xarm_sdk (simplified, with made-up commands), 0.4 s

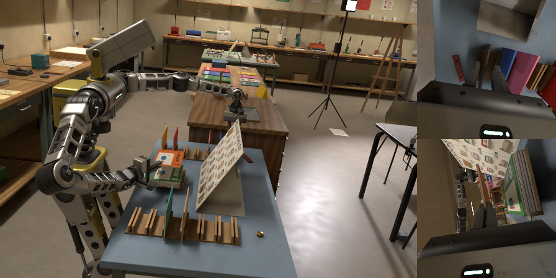R 301 -78 124, 53 85 0, 0 0 -100, 4. L 605 306 146, 0 -18 -98, -100 -2 0, 30. Base. Camera 512 -1387 742, -1 94 -35, 99 5 10
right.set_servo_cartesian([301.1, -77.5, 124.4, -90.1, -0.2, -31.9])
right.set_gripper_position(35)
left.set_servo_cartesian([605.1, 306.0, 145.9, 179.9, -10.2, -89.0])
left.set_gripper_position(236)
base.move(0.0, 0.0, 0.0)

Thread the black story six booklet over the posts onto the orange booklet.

right.set_servo_cartesian([300.5, -77.5, 111.9, -90.0, -0.2, -31.9])
right.set_gripper_position(4)
left.set_servo_cartesian([605.5, 305.9, 110.4, 179.9, -10.2, -89.0])
